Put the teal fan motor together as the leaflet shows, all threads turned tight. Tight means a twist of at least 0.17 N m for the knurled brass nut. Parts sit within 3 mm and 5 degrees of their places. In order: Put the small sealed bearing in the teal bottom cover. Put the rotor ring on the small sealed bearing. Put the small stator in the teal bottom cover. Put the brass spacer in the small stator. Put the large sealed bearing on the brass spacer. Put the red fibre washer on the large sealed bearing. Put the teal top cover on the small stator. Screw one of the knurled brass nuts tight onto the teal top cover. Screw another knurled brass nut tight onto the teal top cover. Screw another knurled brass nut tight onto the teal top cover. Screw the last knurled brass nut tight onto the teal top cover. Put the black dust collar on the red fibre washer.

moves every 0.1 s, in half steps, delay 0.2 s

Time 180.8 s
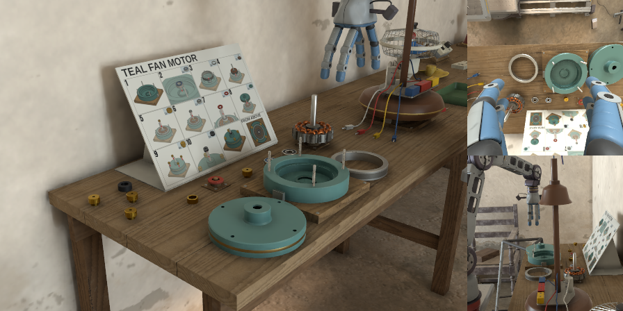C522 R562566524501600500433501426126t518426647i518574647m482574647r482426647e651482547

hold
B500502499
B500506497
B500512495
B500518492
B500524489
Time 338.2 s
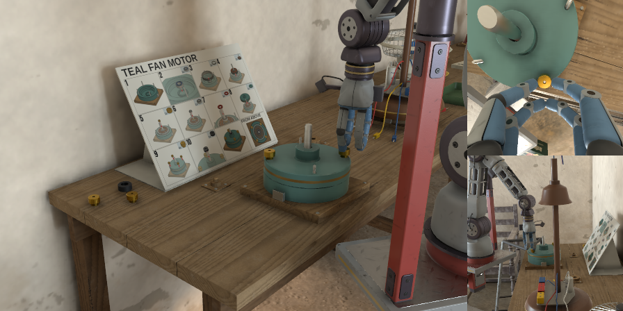C522 R563604513500600500541500591021t517481645i518518646m482508642r482493642e596475454

R404424497499478499500t500499501m500509503r500491503
R384440495499474499500r500495501
R375454495499470501500m500503501r500497501
R373466495499468501500
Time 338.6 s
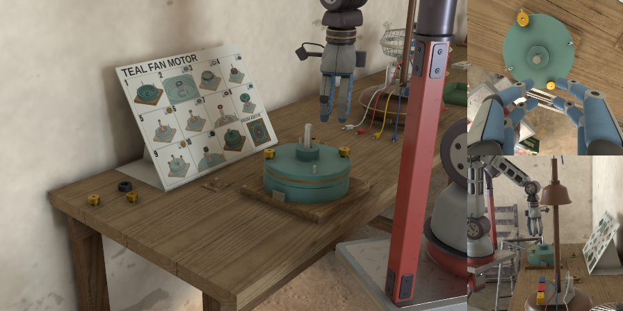C522 R549586512500600500529500596033t518475646i518524647m482522646r482479646e599475448

R371474497499468501500
R370480495499466501500r500499500
R370486495500464503500
R368490494501464501500
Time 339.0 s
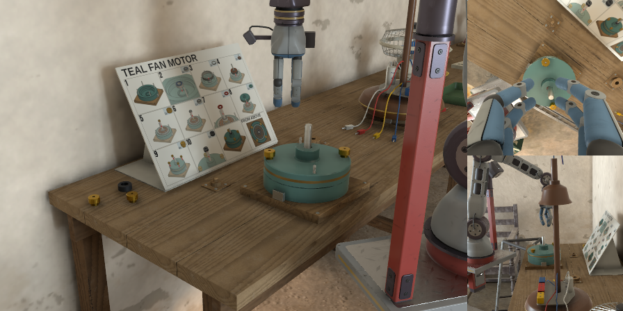C522 R519577511501600500503500600033t518475647i518524647m482524647r482476647e584477457

R367496495500464500500
R368504497499464501500
R371514497499464501500
R373528495500464503500
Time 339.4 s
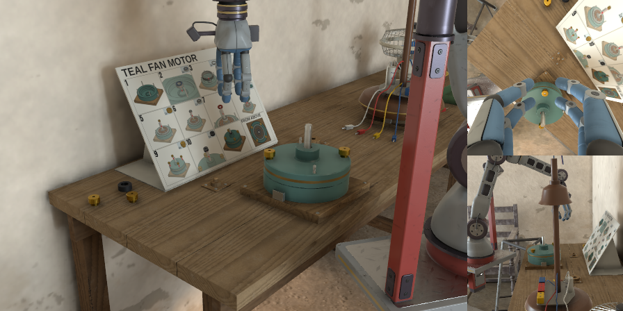C522 R494575509501600500480500598033t518475647i518524647m482524647r482475647e570482463

R377546494501464501500
R388564496501466501500
R401582497499470501500
R419600498499472501500
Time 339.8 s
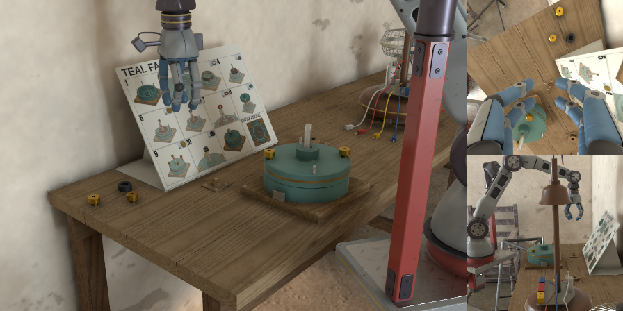C522 R464583508501600500452500588033t518475647i518524647m482524647r482475647e544497470

R439614498501474501500
R460618498501478501500
R476612499500482503500
R489586500500488503500
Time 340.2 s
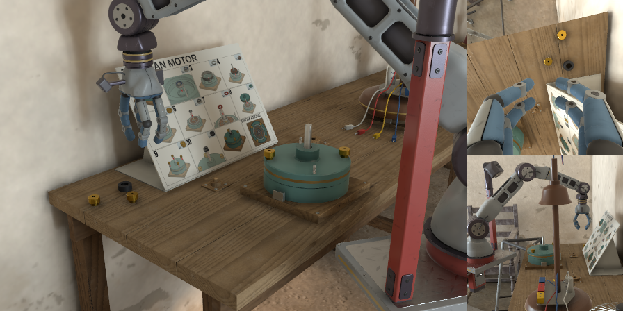C522 R450601507501600500437501577033t518475647i518524647m482524647r482475647e531508473

R497554500
R500524500
R500506500500500500500
hold
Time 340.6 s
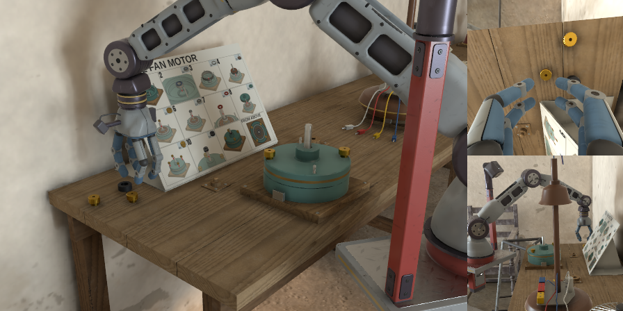C522 R446620507500600500430500571033t518475647i518524647m482524647r482475647e525516475

R501500501
R501502501
R499510501
R499520501
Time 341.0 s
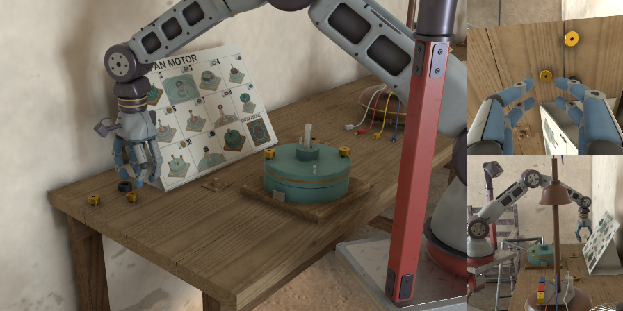C522 R446621507500600500430500571033t518475647i518524647m482524647r482475647e525516475

R499534501
R499542501
R499538501
R499524501
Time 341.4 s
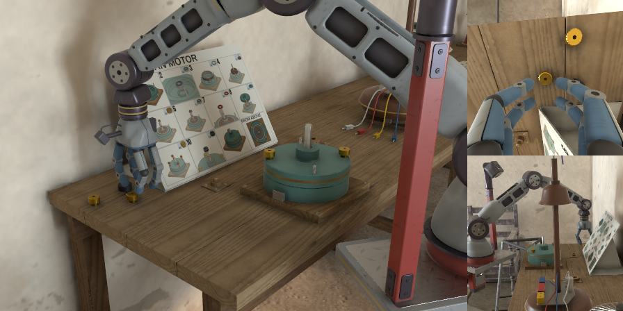C522 R446626507500600500430500571033t518475647i518524647m482524647r482475647e523518475

R500512500
hold
hold
hold
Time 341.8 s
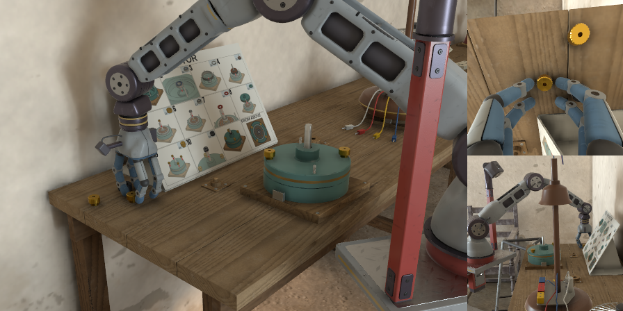C522 R446631507500600500430500571033t518475647i518524647m482524647r482475647e522521476

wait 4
R497498500t500502500i500498500m500497500r500502500
Rt500506500i500495500m500494500r500506500
R499500501t500509500i500491500m500491500r500509500
Rt500510500i500489500m500489500r500511500
Rt501500500i500490500m500494500r500507500
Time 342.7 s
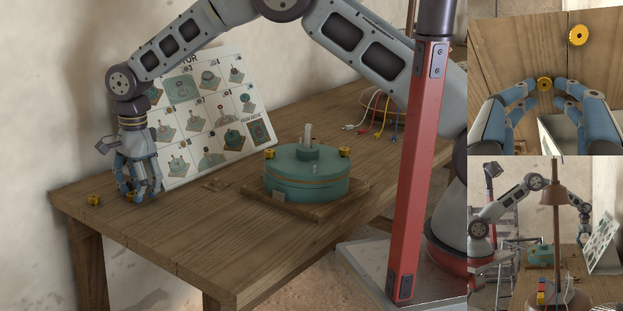C522 R446630507500600500430500571026t518479647i518522647m482521647r482478647e522521476

Ri500500499m500494500r500506500
Rt500506498i500494498m500496499r500503499
Rt499514495i500488495m500489495r500510495
Rt499518494i500480492m500484492r500516492
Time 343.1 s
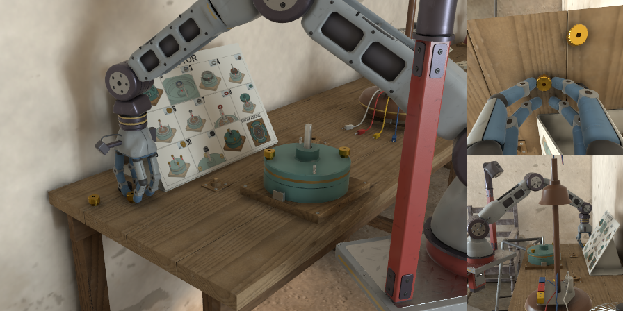C522 R446630507500600500430500571022t519480647i518518647m482512647r482487647e522521476

Rt500517494i500477491m500485492r500515493
R500496500i500477490
R500480500500496500500t500515494
R504458498500486500500
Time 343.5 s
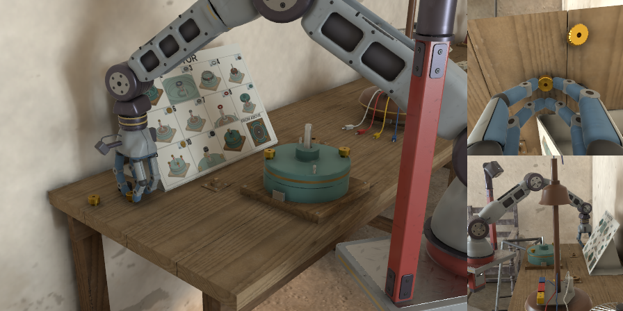C522 R446630507500600500430500571018t518484647i518518647m482505643r482494643e522521476

R518424495500460500500
R538398492500434500500
R565396487500412500500
R587414483501400499500
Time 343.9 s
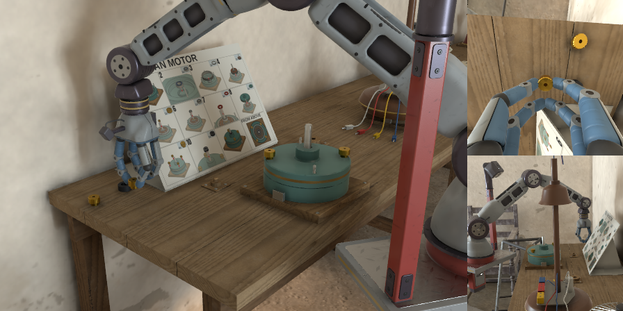C522 R448619507500600500417500555018t518484647i518518647m482505643r482494643e525516475

R600436479501394499500
R601454477500390497500
R603470479500390497500
R603480479500390497500
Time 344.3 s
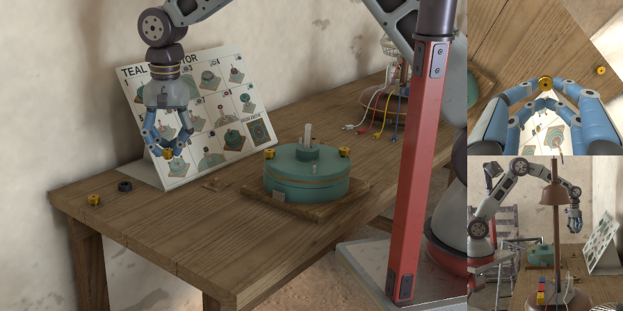C522 R469601503500600500403500475018t518484647i518518647m482505643r482494643e546495468

R603486479500390500500
R604492477500390500500
R607494477501390499500
R608496476501390496500
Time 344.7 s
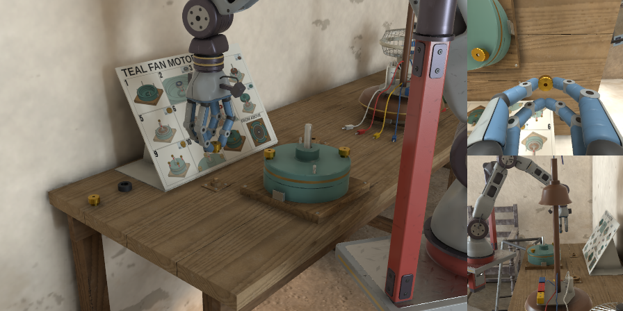C522 R489598499499600500442499419018t518484647i518518647m482505643r482494643e559486464

R614496475500392497500
R622498475500394497500
R624500474501402499500
R618504474501418499500
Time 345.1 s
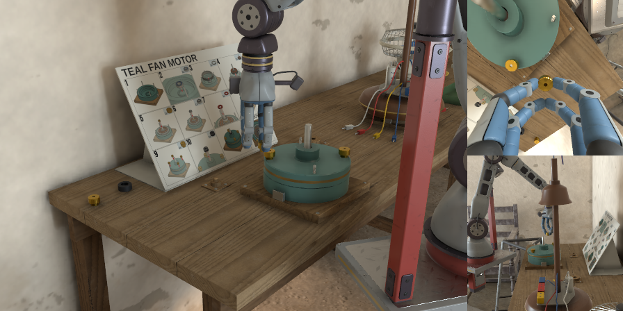C522 R513597494500600500517500402018t518484647i518518647m482505643r482494643e576479457

R590508480501446499500
R558510488500472497500
R527508495499488499500
hold
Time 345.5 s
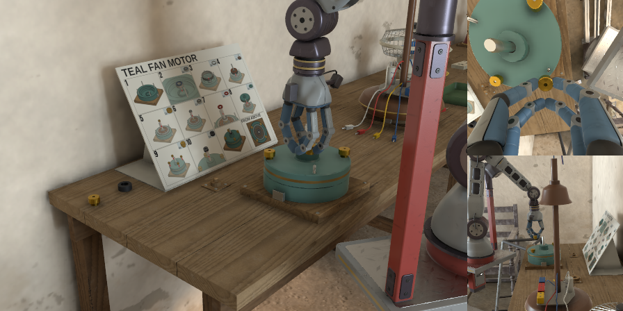C522 R536599489500600500564500423018t518484647i518518647m482505643r482494643e595475448

hold
hold
R499510501
R500522503
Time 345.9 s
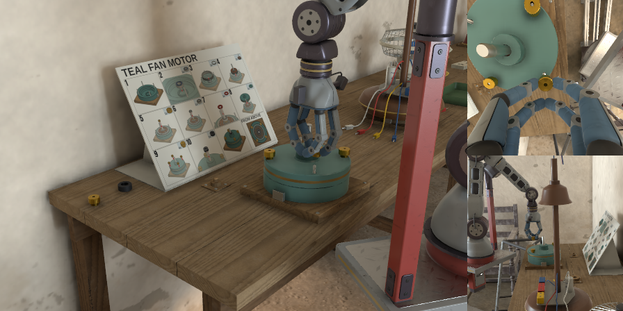C522 R537599489500600500566500425018t518484647i518518647m482505643r482494643e595475448

R501530501
R501532501
R499528501
R500522500
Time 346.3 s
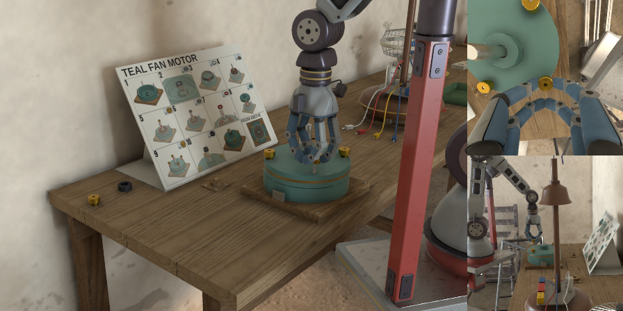C522 R537604490500600500566500424018t518484647i518518647m482505643r482494643e592475450

R500520500
hold
hold
hold
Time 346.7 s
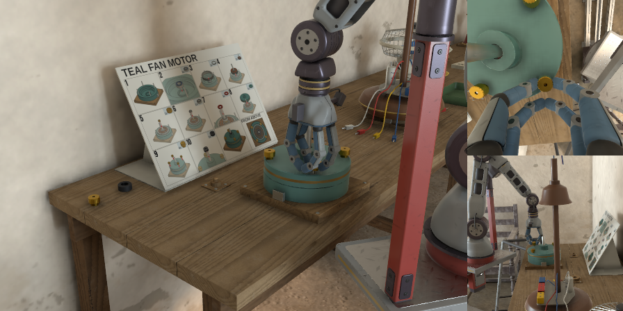C522 R537608490500600500566500425017t518484647i518517647m482505643r482494643e589476452

R500500503500522500500
R497500506500550500500
R496500510500582500500
R498500514500606500500
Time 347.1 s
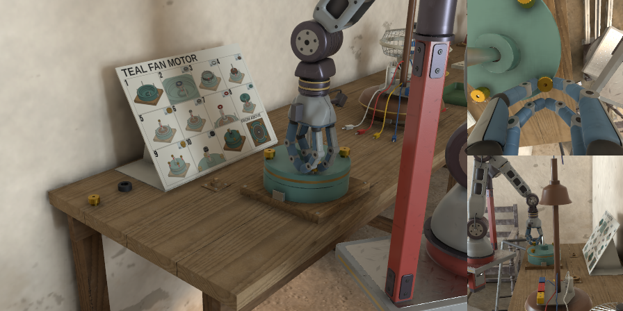C522 R536608490500600500557500418017t518484647i518517647m482505643r482494643e589476453

R500500517499616499500
R506500517497620500500
R509500517499620501500
R512500514500620500500
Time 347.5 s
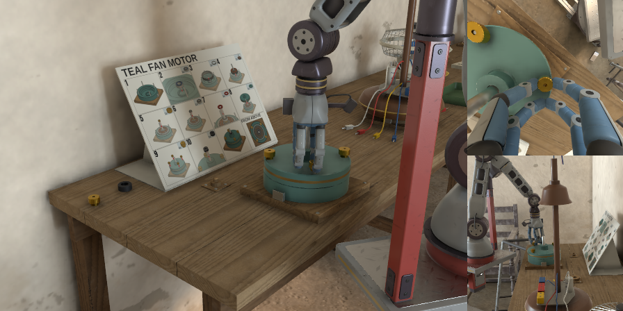C522 R536608493500600500486500401017t518484647i518517647m482505643r482494643e587476454

R514500511500620500500
R519500509500622500500
R520498505500622500500
R521500501500620500500
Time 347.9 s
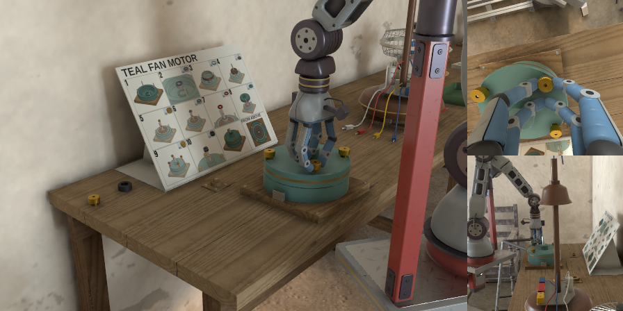C522 R538608496500600500415500447017t518484647i518518647m482505643r482494643e587476455

R520500497499620501500
R520500494497620500500
R518498490499620499500
R515498487499620499500
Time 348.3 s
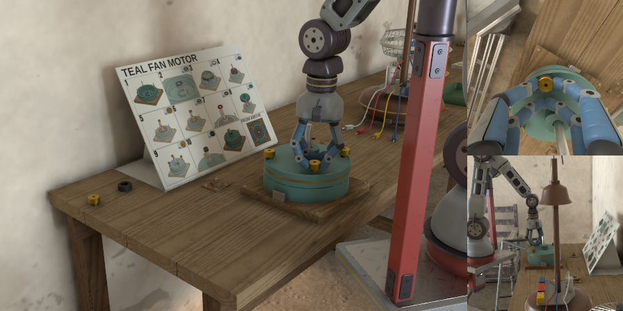C522 R542608496500600500409500541017t518484647i518518647m482505643r482494643e590476454

R511500483500620500500
R509500481499620501500
R504500481499618501500
R501500482499618501500
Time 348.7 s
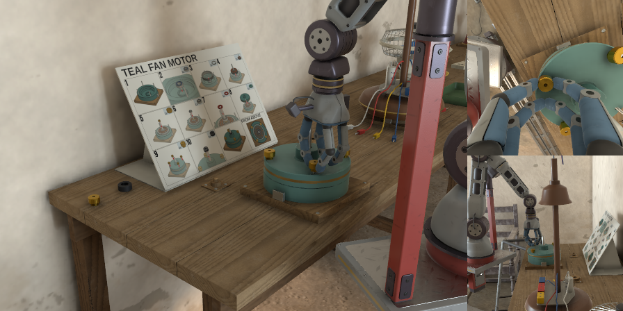C522 R544608494500600500463500593017t518484647i518518647m482505643r482494643e592475452

R495498482500618500500
R491498483500620500500
R488500486499620501500
R488500489499618501500
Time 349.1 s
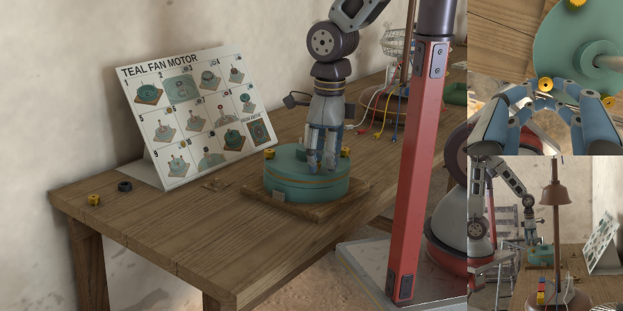C522 R544608490500600501547499588017t518484647i518518647m482505643r482494643e593475451

R486500492499618501500
R484500496499620501500
R483500500499620501500
R484500502499610499500
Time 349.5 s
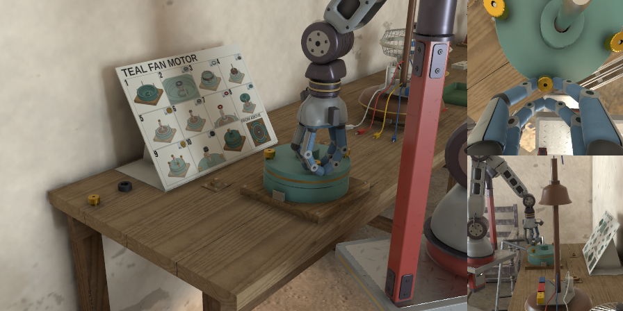C522 R540608488500600500599500510017t518483647i518517647m482505643r482494643e592475451

R492500503499570499500t500516493i500479492
R497500503500528500500
hold
hold
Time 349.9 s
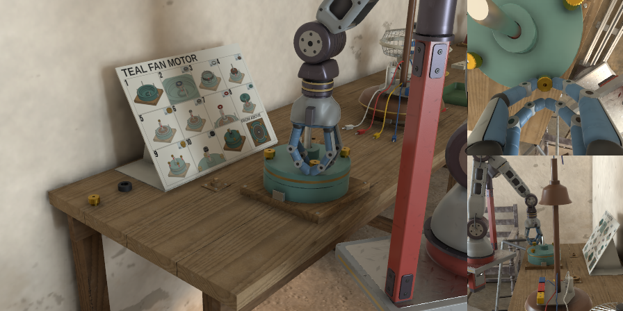C522 R538608489500600500591500459017t518483647i518517647m482505643r482494643e590476452

R503500497500492500500t500513495i500484494m500491496r500508496
R506500497500484500500t500504499i500494499m500497499r500503499
R506500497500474500500t500499500i500501500m500501500r500499500
R508500497500462500500
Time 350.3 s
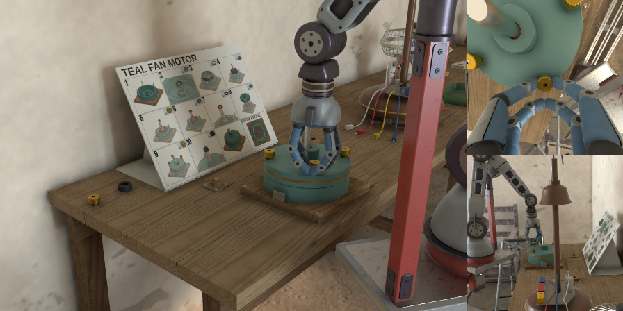C522 R538608488500600500592500462018t518483647i518517647m482505644r482494643e590476452

R513498498500430500500t500501499m500501500r500499500
R517498500500400500500t500501499i500502500
R517498502501384499500t500499499i500504500m500503500r500497500
R517496505501380499500t500496499i500506500m500509501r500491501
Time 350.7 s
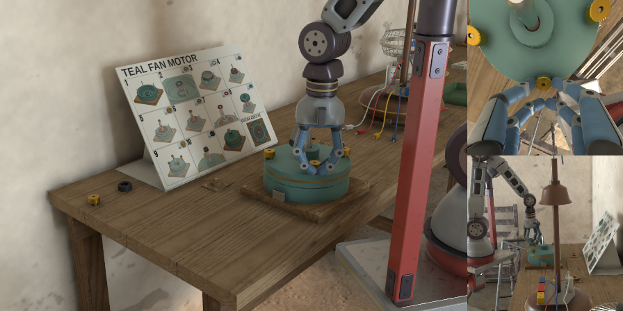C522 R540608488500600500600500501022t518480648i518518647m482507644r482492644e591475451

R516496509501380499500t500496499i500504500m500512502r500489502
R513498515500380500500t500499500i500501500m500511502r500490502
R509500517500380500500
R505502518501380499500t500502500m500504501r500496501
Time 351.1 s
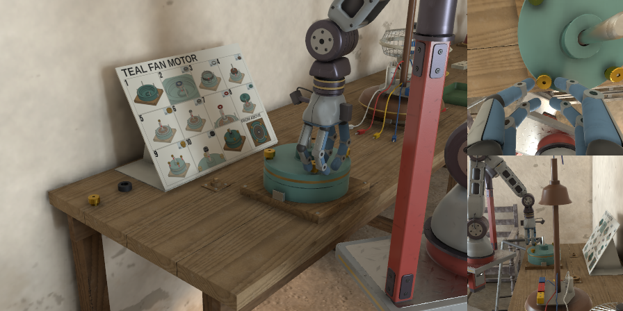C522 R544607490500600500555500584031t518476647i518523647m482518646r482482646e594475450

R500500517501380499500
R498500517501380499500
R495500517500380500500m500501500
R489500517500380500500
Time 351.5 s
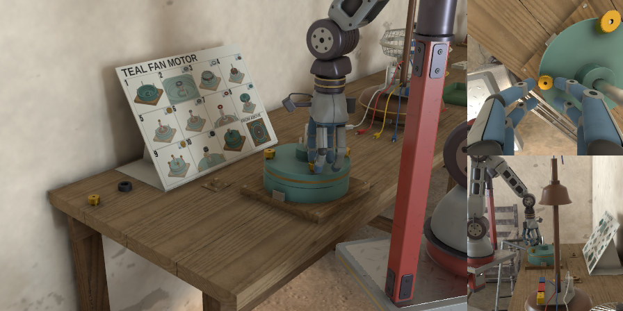C522 R545607493500600500482500598028t518478647i518522647m482521646r482479646e593475451

R486500515501380499500
R485500510501380499500
R482500505500380500500
R482500502500380500500
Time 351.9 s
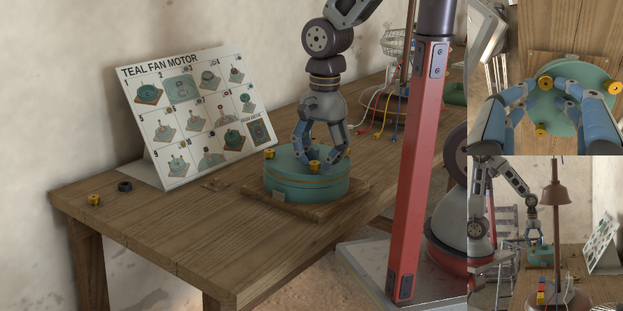C522 R542607497500600500408500539028t518478647i518522647m482522646r482478646e590476454

R483500498500380500500
R483500495500380500500
R484500491501382499500
R487500488501382499500
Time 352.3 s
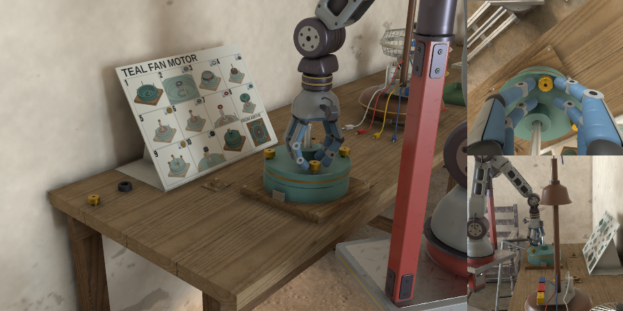C522 R538607496500600500411500454028t518478647i518522647m482522646r482478646e588476455

R490500485500380500500
R494500483500380500500
R497500480500380500500
R501500482500380500500
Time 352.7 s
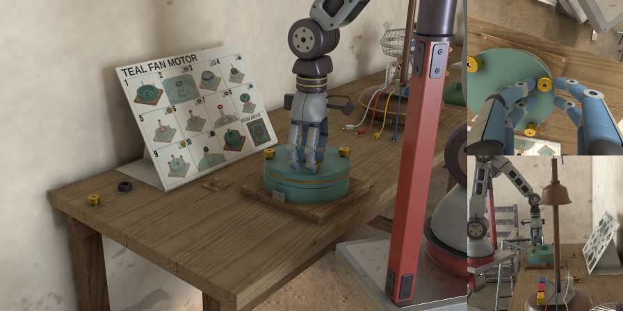C522 R536608493500600500478500402028t518478647i518522647m482522646r482478646e587476454

R505500483500380500500
R508500486500388500500
R505500491500430500500
R503500497500474500500
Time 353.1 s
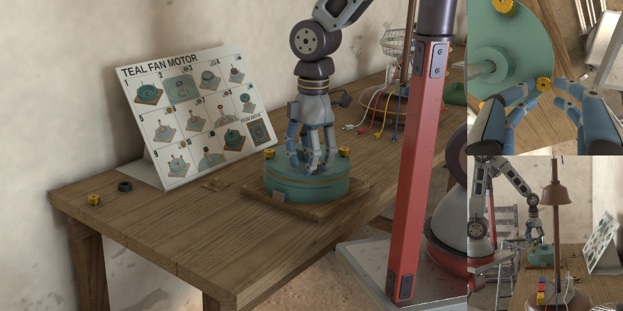C522 R537607490500600500560500420028t518478647i518522647m482522646r482478646e589476452

hold
hold
R499502501500506500500t500502500i500497500m500499500r500501500
R496506502500512500500t500505500i500494500m500495500r500505500
